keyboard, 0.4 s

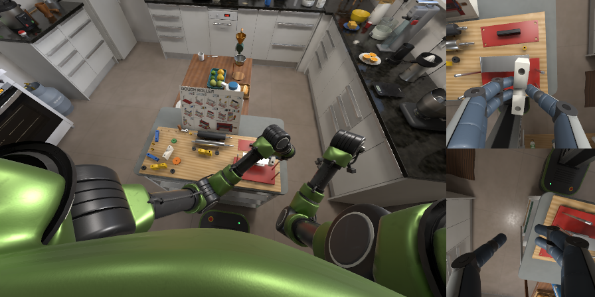R 490 662 268, 0 100 0, -99 0 -17, 46, tips 0 -32 145, 12 31 147, -12 31 147. L 254 677 314, -1 98 22, 95 8 -30, 15, tips 0 15 145, 12 -17 147, -12 -17 147. Base. Head 8 62. Camera 1825, 0 88 47, 100 0 0

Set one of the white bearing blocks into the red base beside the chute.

L> d16 f17 s11 k7 q5 x14
